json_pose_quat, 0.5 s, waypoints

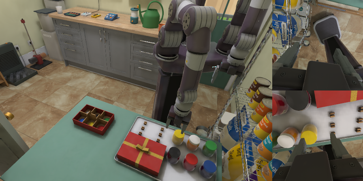R 370 -212 111, -1 -1 -100, -55 -83 2, 66. L 253 69 277, -1 0 -100, -56 -83 0, 94. Base. Camera 794 -519 738, -75 17 -64, 19 98 4
{"right": {"position": [0.370, -0.212, 0.111], "rotation": [0.007, 0.957, -0.289, -0.004], "gripper": 0.066}, "left": {"position": [0.253, 0.069, 0.277], "rotation": [0.001, -0.956, 0.293, 0.004], "gripper": 0.094}, "base": [0.000, 0.000, 0.000]}

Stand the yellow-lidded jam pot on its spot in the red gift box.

{"right": {"position": [0.381, -0.187, 0.097], "rotation": [0.002, 0.957, -0.289, -0.004]}}
